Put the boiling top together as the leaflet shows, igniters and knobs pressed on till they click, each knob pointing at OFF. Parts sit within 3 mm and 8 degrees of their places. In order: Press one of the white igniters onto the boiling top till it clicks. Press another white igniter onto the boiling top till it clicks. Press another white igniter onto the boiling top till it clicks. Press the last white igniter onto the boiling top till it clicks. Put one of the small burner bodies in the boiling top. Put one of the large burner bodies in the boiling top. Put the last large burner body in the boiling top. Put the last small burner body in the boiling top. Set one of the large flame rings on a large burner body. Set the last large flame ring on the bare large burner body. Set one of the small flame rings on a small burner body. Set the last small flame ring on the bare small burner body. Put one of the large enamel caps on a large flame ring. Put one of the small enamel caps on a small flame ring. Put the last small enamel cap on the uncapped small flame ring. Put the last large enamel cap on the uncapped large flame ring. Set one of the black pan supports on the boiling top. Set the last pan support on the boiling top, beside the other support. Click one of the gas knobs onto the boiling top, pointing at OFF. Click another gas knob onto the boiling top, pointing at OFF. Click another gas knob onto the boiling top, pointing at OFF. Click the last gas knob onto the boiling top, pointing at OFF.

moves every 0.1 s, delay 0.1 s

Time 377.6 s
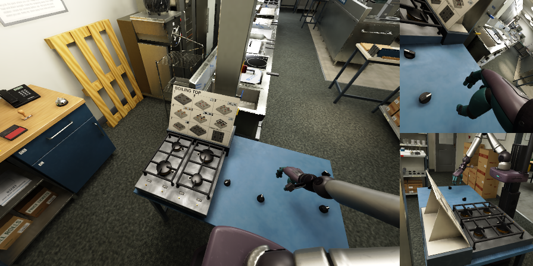C547 R609678328500600500488500599050t515514624i523579625m507579625r490540566l478539559e618560243

R567502476500504500500e513524457
R567505476500505499500e511525464
R566507477500505499500e511527469
R566510477500505500500e512531472
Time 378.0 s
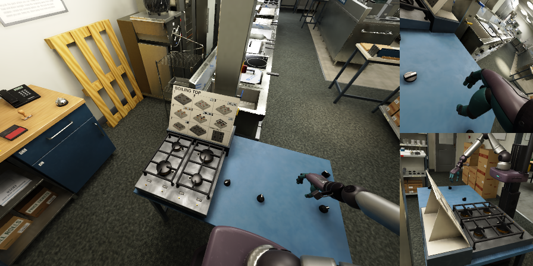C547 R632679320500600500494500600050t515514624i523579625m507579625r490540566l478539559e623569229

R565513477500504500500
R564519477500504500500
R560526479
R552537481500502499500
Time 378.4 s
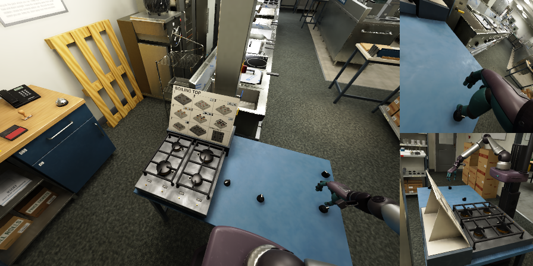C547 R654686313499600500498500600050t515514624i523579625m507579625r490540566l478539559e627581222

R541544485
R525544491500501499500
R511536496
R502522499
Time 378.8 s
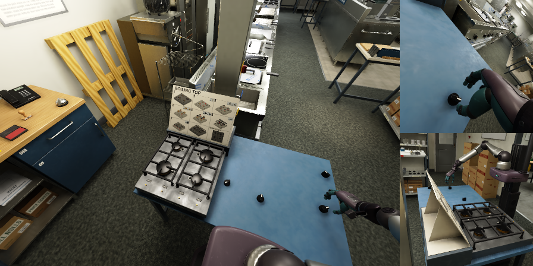C547 R665700310499600500499500600050t515514624i523579625m507579625r490540566l478539559e631596222

hold
hold
hold
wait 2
R498499500
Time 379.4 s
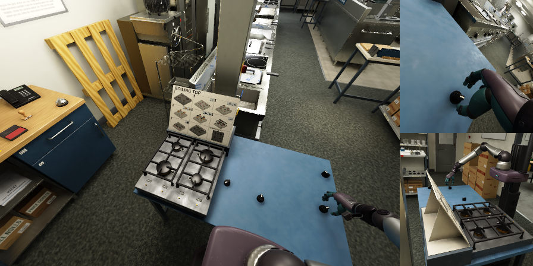C547 R666703309500600500499500600050t515514624i523579625m507579625r490540566l478539559e631598222

R497500500
hold
hold
hold
R498504500
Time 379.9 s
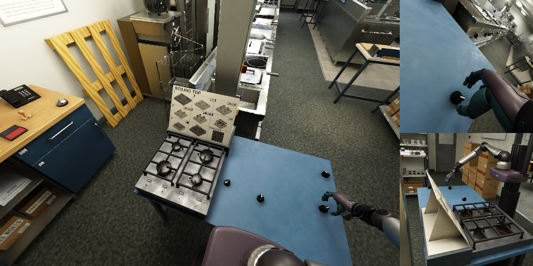C547 R665703310500600500499500600050t515514624i523579625m507579625r490540566l478539559e631598222

R498509499
R498516499
R498520499
R498520500
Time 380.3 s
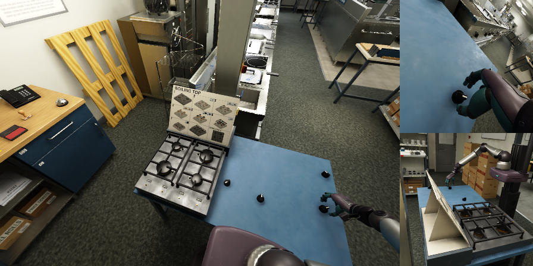C547 R665707309500600500499500600050t515514624i523579625m507579625r490540566l478539559e632601223

R498517500
R498510500
R498505499500500500500
hold
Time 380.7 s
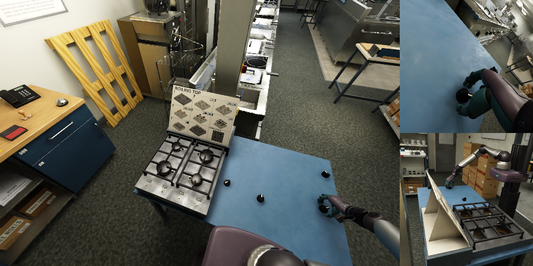C547 R665712309500600500499500600050t515514624i523579625m507579625r490540566l478539559e632605223

hold
R499499500
hold
Rt500505500i500495500m500495500
hold
Rt500505500i500495500m500495500
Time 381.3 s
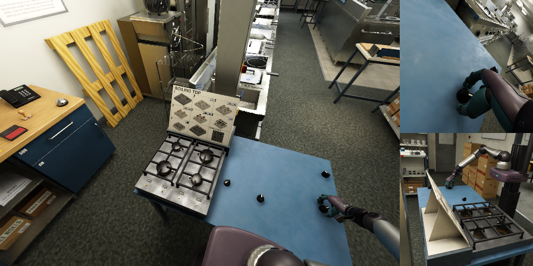C547 R665712309500600500499500600043t515517624i523575625m507576625r490540566l478539559e632605223

Rt500504500i500495500m500495500
Rt500504500i500495500m500495500
Rt500504500i500495500m500495500
Rt500504500i500495500m500495500
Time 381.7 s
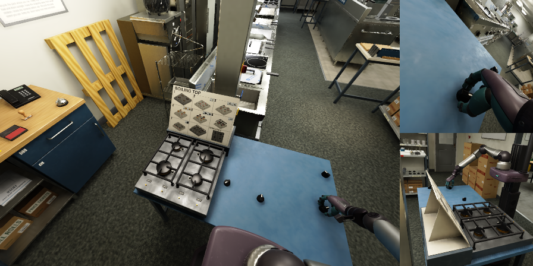C547 R665712309500600500499500600033t515522624i523569625m507570625r490540566l478539559e632605223

Rt500501500i500495500m500498500
Ri501500500
Rt500510498i500497499m499495498r500500499
Rt501520495i499493498m499491497r500500497l501501498
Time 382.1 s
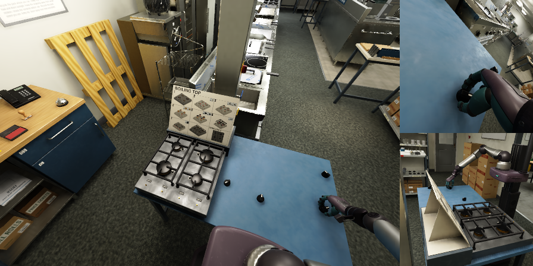C547 R665712309500600500499500600030t515523624i524567625m506568625r490540565l478539559e632605223

Rt502526493i498489497m499488496l501501497
R499494500t502524493m500488495r500500497
R499484500i499488497m500487495r500500497l501500498
R494469500r500500497l500500498
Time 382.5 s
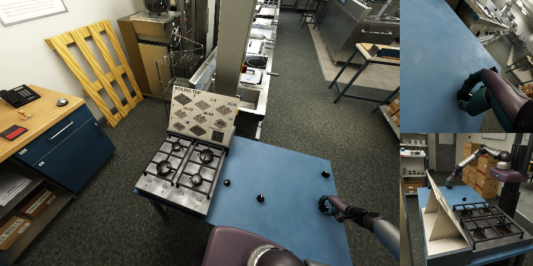C547 R664711309500600500499500600028t516525624i524567625m506568625r490540562l479540556e632604223

R487454500500499500500r500500497l500500498
R474447501500498500500r500500497l500500498
R462447502500497500500
R450454504500495500500t502524493r500501498l500501498
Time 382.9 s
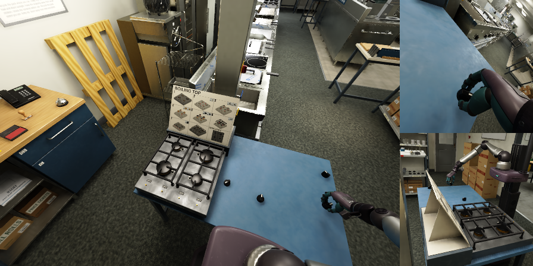C547 R656693310500600500497500600028t516524624i524566625m506568625r490540559l479540553e629589221

R441463505500493500500
R435471505500491501500
R432478505500490501500r499501499l500501499
R430483505500489501500
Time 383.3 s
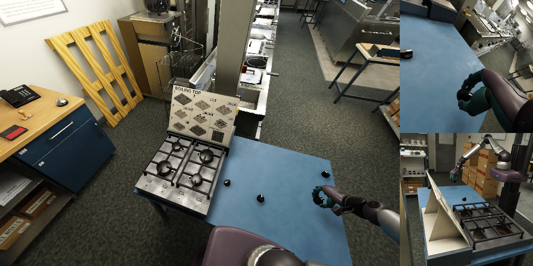C547 R638684312500600500489500599028t516524624i524566625m506568625r490541557l478541552e624575220

R429488505500489500500
R428491505500489500500r500501499
R428494505500489500500
R428496505500489501500
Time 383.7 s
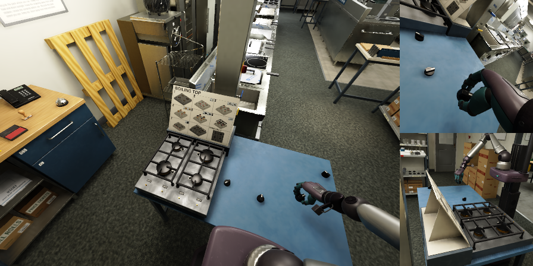C547 R614680313500600500476500597028t516524624i524566625m506568625r490542556l478541551e620567225

R428498505500489501500
R429499505500489500500
R429500505500489500500
R429500505500489500500
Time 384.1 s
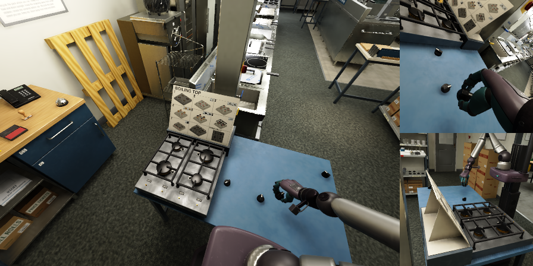C547 R590680315500600500464500593028t516524624i524566625m506568625r490542556l478541551e618560236

R428500505500489501500
R428499505500489500500
R428499505500489500500
R428499505500489500500
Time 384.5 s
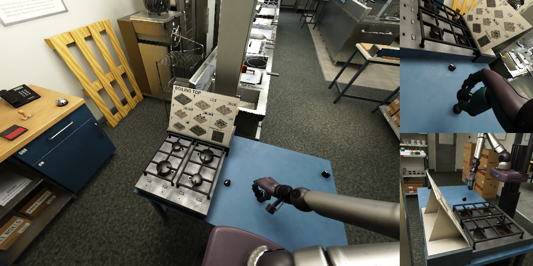C547 R566680317500600500452500588028t516524624i524566625m506568625r490542556l478541551e613555257

R429500505500489501500
R429500505500489500500
R429499505500489500500
R429499504500489500500
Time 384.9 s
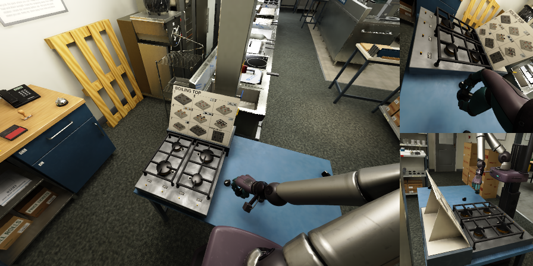C547 R542680319500600499441501581028t516524624i524566625m506568625r490542556l478541551e600552279

R429499504501489500500
R429499504501489500500i497488497r500501499
R429499504501489500500
R428499504500489501500
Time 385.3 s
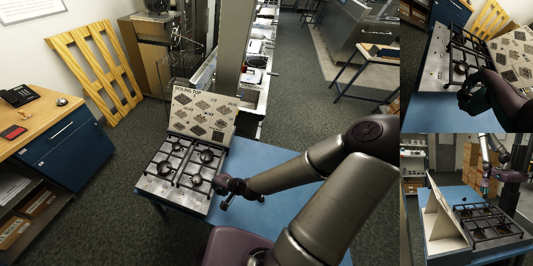C547 R518680320501600500431500573028t516524624i523566626m506568625r490543556l478541551e580550296

R429499504500489501500e442503528
R429499504500490501500e442504522
R430499504500490500500e441504517
R429499504500489500500e441504512
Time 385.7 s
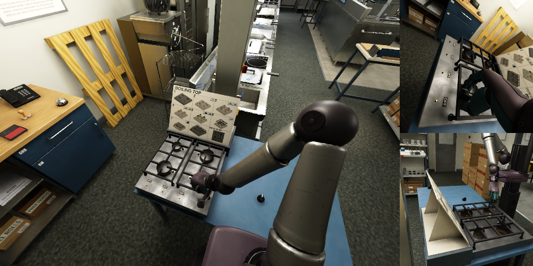C547 R494680322500600500423500564028t516524624i523566626m506568625r490543556l478541551e560551304

R429499504501489500500
R430500504501490501500
R430502504500492501500
R433508504500494501500
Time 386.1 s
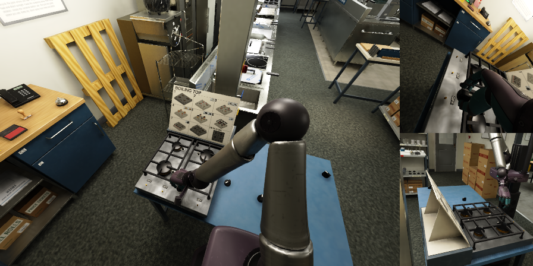C547 R471680324500600500416500554028t516524624i523566626m506568625r490543556l478541551e540552306

R437516504500496500500
R450524502501497500500
R469527501
R487523500
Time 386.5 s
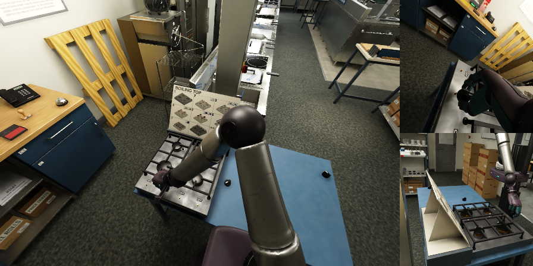C547 R453687325501600500414501550028t516524624i523566626m506568625r490543556l478541551e523559308

R497514500
hold
hold
hold
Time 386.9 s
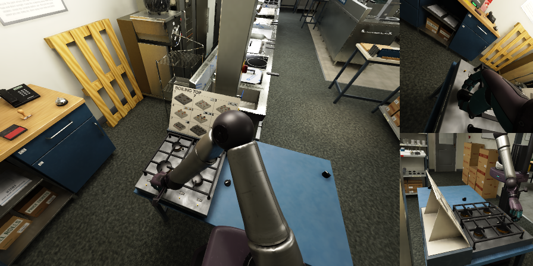C547 R451691325500600500414500550028t516524624i523566626m506568625r490543556l478541551e522563310

hold
hold
hold
R503499498
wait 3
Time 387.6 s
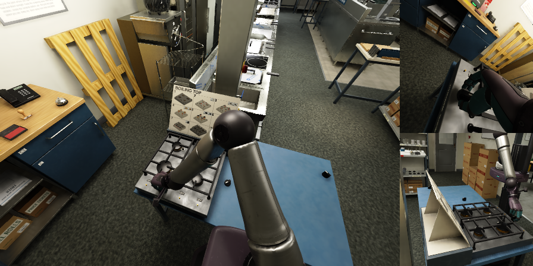C547 R452691325500600500414500550028t516524624i523566626m506568625r490543556l478541551e522563310

hold
R500501498500499500500
R500503498500498500500
R500504498500497500500
R500505498
Rt501524493i499487496m500488496
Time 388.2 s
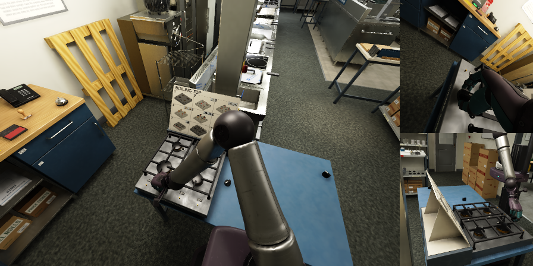C547 R452692325500600500413500548028t516524624i523566626m506568625r490543556l478541551e523565312

hold
hold
hold
hold
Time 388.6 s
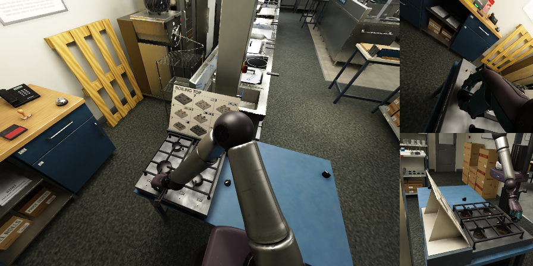C547 R452693324500600500412500548028t515524624i524566625m507568625r490543556l478541551e522565312

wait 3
R500500499500502500500
R500501499500503500500
R500503499500503500500
R500505499
R500506499
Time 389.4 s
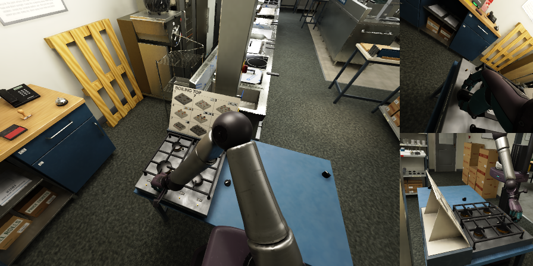C547 R451694324500600500414500550028t515524624i524566625m507568625r490543556l478541551e521566312

R501506499
R501506499
R501504499
Rt503524493i497487496
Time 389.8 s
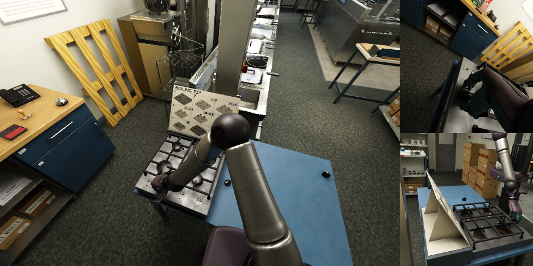C547 R451696325500600500414500551028t515524624i524566625m507568625r490543556l478541551e521568313

hold
hold
R501500499t503528490i499487495m499485494
R501502499t503534487i499483494m499482493
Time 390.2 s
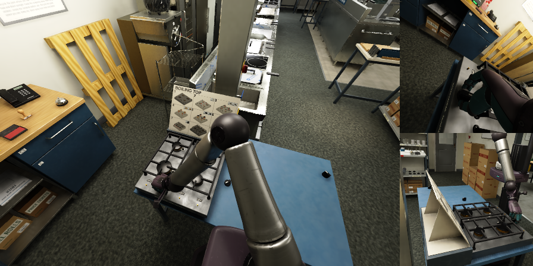C547 R451696325500600500414500551028t515524624i523566625m506568625r490543556l478541551e521568313

R501505499t503535486i498483494m499482492
R500507499
R500509499t504535486
hold
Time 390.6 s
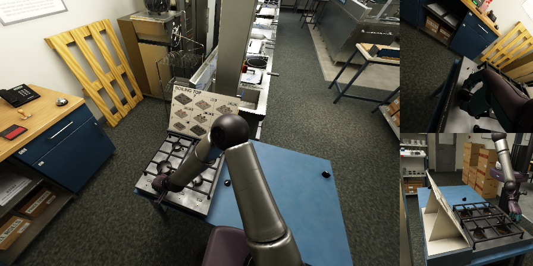C547 R451697325500600500414500551027t515524624i524565625m506567625r490543556l478541551e520569314

R501508498
hold
R502508498
hold
R502509499
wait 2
R501499499t503528491i499488496m500487495
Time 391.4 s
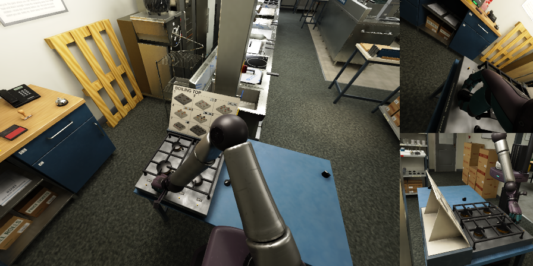C547 R450697325500600500414500550027t515524624i523565625m505567624r490543556l478541551e520570314

Rt501510498i500496499m500495499
R502499498t500499500i500501500m500501500
R502498498t500497500i499503500m500503500
R503491498t500496500i499505500m500505500
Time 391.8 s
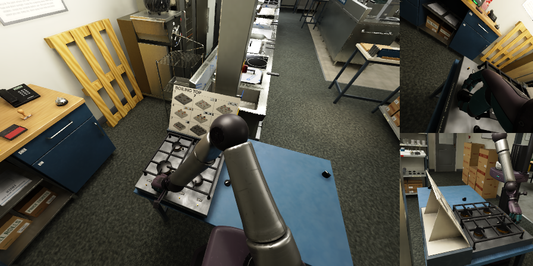C547 R451697325500600500414500551032t515522624i524567625m505569625r490543556l478541551e521568313

R505480499t500490500i500512500m500511500r500498504l500499502
R515466501t500493500i500513500m501510500r500499503l501498505
R528458503500501500500i500508500m501506500r500498507l500499504
R544459505500503500500i500502500r500499504
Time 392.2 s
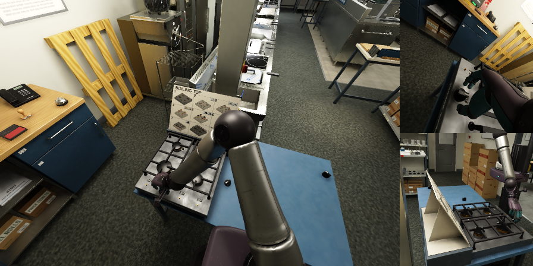C547 R457686325500600500414500551051t515514624i523580625m506580625r490541561l478540555e526560309

R556466506500505500500l500500502
R564475507500508500500r500500502
R567482508500510500500t500501500r500500502
R568487508500512500500r500500502l500500502
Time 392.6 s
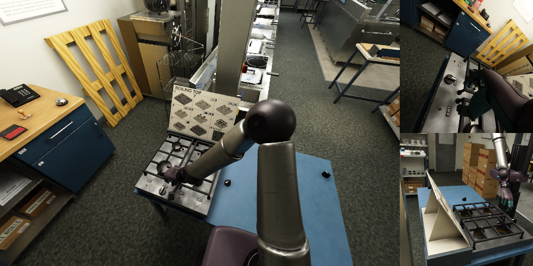C547 R475678328500600500418500558051t515514624i523580625m506580625r490540564l478540557e543550305

R569490507500514500500r500500502
R570493507500515500500r500500502
R570495507500515500500l501500501e552494484
R570497508499515500500e551496483
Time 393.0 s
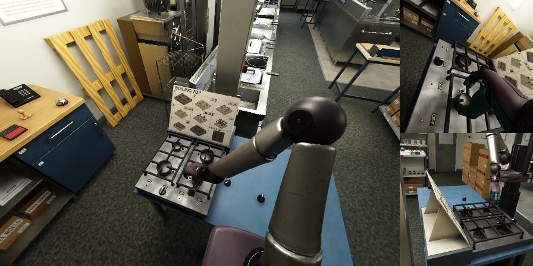C547 R498675331500600500429500570050t515514624i523580625m506580625r490540566l478540559e561547300

R570498508499516500500e549498481
R570499508500516500500l500499501e546498478
R569500507500516500500e544500476
R570500508500516499500e541500474
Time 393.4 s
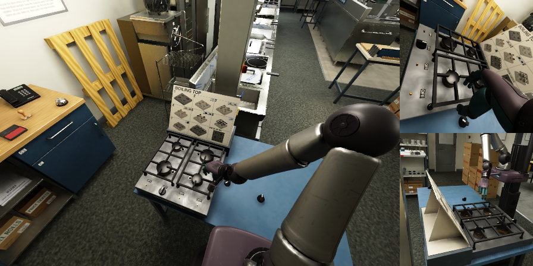C547 R521675334499600500443500582050t515514624i523580625m506580625r490540566l479539560e577546293

R570500508500516499500e539501472
R570499508500516499500e536501471
R570499508500516500500e533502471
R570499508500515500500
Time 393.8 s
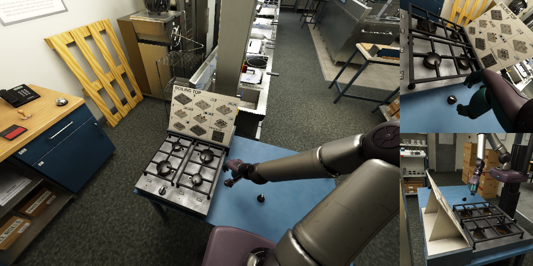C547 R545675338500600500460500591050t515514624i523580625m506580625r490540566l478539560e590547283

R570500508500515500500
R570500508500515499500
R570500508500516499500
R569500508500516500500
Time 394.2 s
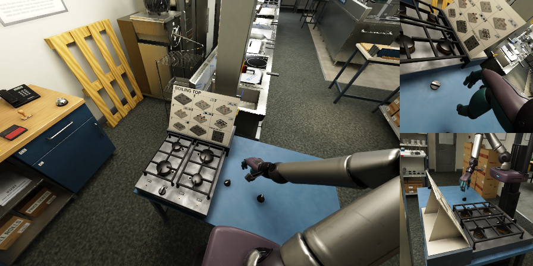C547 R568675341500600500476500597050t515514624i523580625m506580625r490540566l478539560e599548275

R570500508500516500500
R570500508500516500500
R570499508500516499500
R569499508500516499500
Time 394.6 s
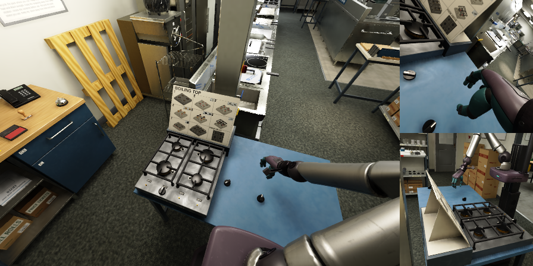C547 R592676344499600499495500600050t515514624i523580625m506580625r490540566l478539560e605551269

R569499508500516499500
R569499508500516500500
R569499508501516500500
R569499508501516500500
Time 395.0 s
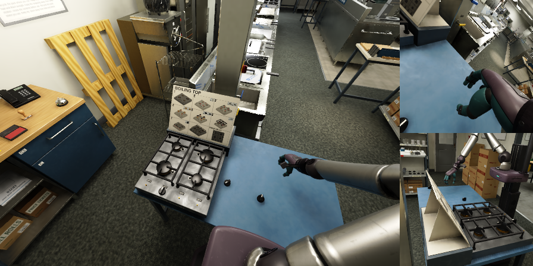C547 R615675348499600500514501599050t515514624i523580625m506580625r490540566l478539560e608553267

R569500508500516499500
R569500509500515499500
R568501509500515499500
R569501508500516499500
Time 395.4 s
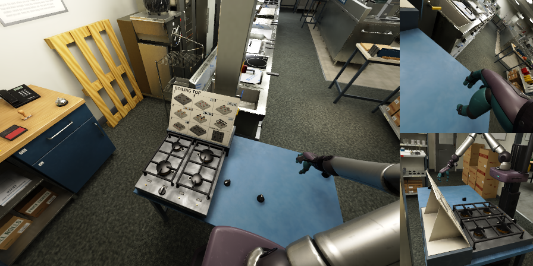C547 R639676351499600500532501595050t515514624i523580625m506580625r490540566l478539560e611558270

R568503508500516499500
R568505508500516499500
R568508509500515499500
R568512508500515499500
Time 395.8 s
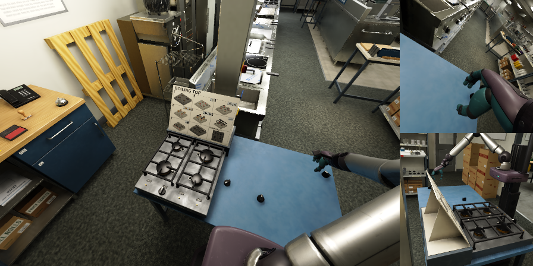C547 R662678354499600499548501587050t515514624i523580625m506580625r490540566l478539560e614565277

R566516508501514499500
R563523508501512499500
R559531507500509499500
R549541506500507500500
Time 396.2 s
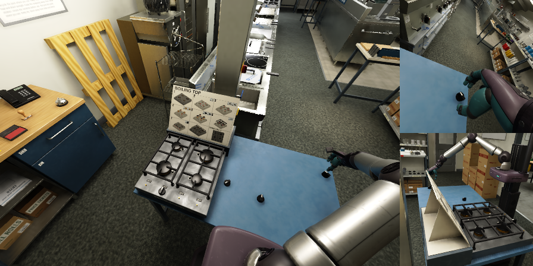C547 R684685357499600500561501580050t515514624i523580625m506580625r490540566l478539560e618581284

R537548504
R521545502501503499500
R510537500
R502522499
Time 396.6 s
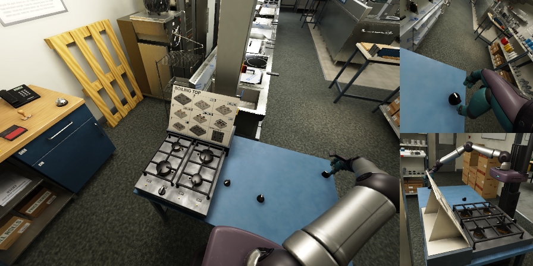C547 R694700358499600500564501577050t515514624i523580625m506580625r490540566l478539560e622600287

hold
hold
hold
hold
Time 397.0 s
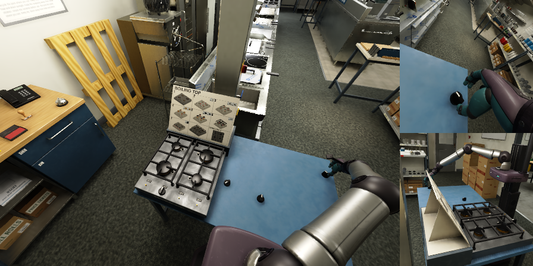C547 R694703359500600500564500577050t515514624i523580625m506580625r490540566l478539560e622603287

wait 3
R498499500
hold
hold
R498498499
hold
hold
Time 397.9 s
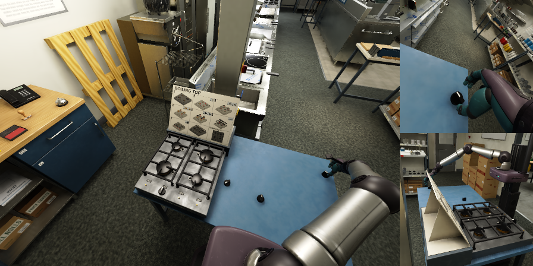C547 R694703359500600500564500577050t515514624i523580625m506580625r490540566l478539560e622602287

hold
R499504499
R499510499
R499517498
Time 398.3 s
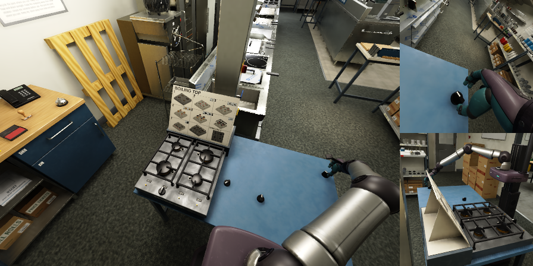C547 R694704358500600500564500577050t515514624i523580625m506580625r490540566l478539560e622603288

R499521498
R499520498
R499517498
R499510499
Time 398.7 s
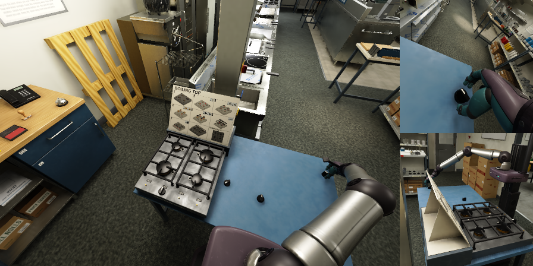C547 R694711358500600500564500577050t515514624i523580625m506580625r490540566l478539560e622609288

hold
hold
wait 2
Rt500505500i500495500m500496500
hold
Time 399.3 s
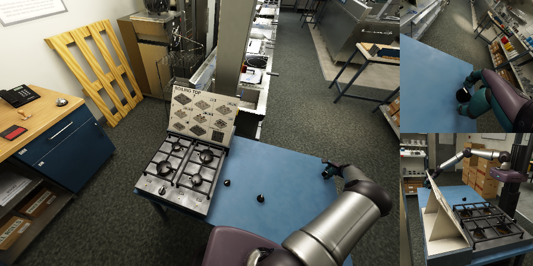C547 R694712358500600500564500577050t515515624i523580625m506580625r490540566l478539560e622611288

Rm500496500
Rt500504500i500496500m500496500
Ri500496500m500496500
Rt500503500m500496500
